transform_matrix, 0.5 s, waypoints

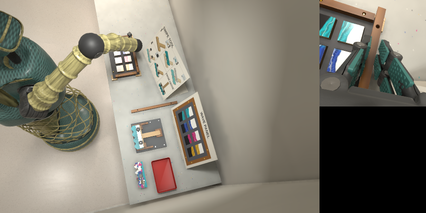R 702 217 76, 0 61 -79, 100 -2 -1, 17. Base. Camera 552 -790 1601, 14 30 -94, 97 -24 7
matrix: 0.024 1.000 0.000 0.702 0.794 -0.019 0.607 0.217 0.607 -0.015 -0.794 0.076; gripper: 0.017
base: 0.000 0.000 0.000

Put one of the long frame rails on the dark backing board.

matrix: 0.025 1.000 0.002 0.702 0.796 -0.021 0.605 0.216 0.605 -0.014 -0.796 0.071; gripper: 0.009
